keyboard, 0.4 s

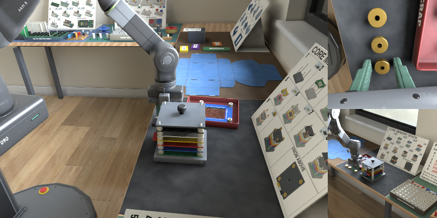R -10 484 760, 0 100 0, 99 0 -14, 36. Base. Camera 1241, -2 50 86, 100 4 0

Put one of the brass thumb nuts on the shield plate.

> r10 x36
